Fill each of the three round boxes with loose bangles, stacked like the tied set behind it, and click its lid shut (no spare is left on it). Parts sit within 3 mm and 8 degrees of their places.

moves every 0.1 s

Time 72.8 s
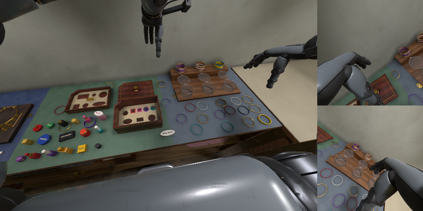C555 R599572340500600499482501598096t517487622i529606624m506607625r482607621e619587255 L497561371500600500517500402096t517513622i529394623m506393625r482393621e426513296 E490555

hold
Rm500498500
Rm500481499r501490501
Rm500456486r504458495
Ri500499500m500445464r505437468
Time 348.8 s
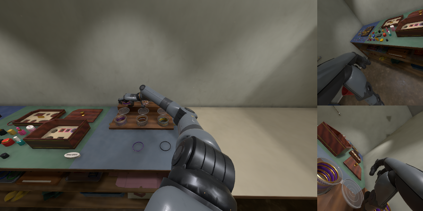C533 R432617429445581523417445495028t518516608i527577609m506544575r487540567e530584351 L362567231500600500587500451096t517513622i529394623m506393625r482393621e420529138 E440533

hold
hold
hold
R502506505
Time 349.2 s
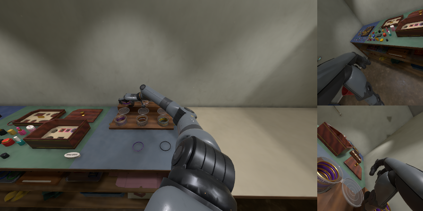C533 R432617430446581523416445494028t518516608i527577609m506544575r487540567e530584351 L362567232500600500587500451096t517513622i529394623m506393625r482393621e420529138 E440533

R504513510500499500500
R503520510
R502523509
R501526506
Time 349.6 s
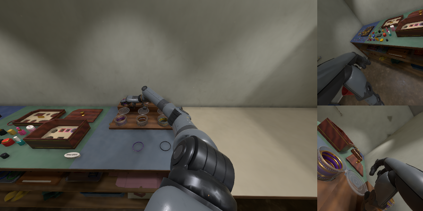C533 R433625433445581522417445493028t518516608i527577609m506544575r487540567e522586351 L362567232500600500587500451096t517513622i529394623m506393625r482393621e420529138 E440533

R499526503
R496519502
R492510501
R487503500
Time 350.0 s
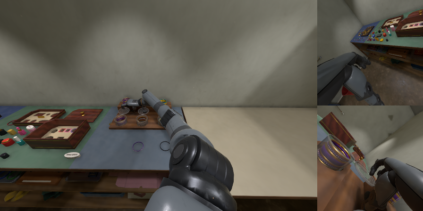C533 R432633434445581522417445493028t518516608i527577609m506544575r487540567e514586351 L362567231500600500587500451096t517513622i529394623m506393625r482393621e420529138 E440533

R484501499
R487499500
R491497500
R495494501 L500500500
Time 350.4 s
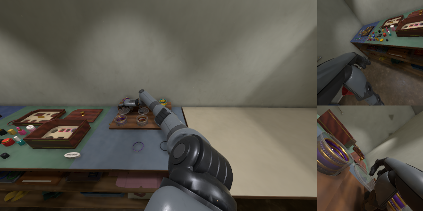C533 R426633434446581522416446493028t518516608i527577609m506544575r487540567e508584351 L362567232500600500587500451096t517513622i529394623m506393625r482393621e420529138 E440533

R499491502
R501488502
R500486501
R500484500
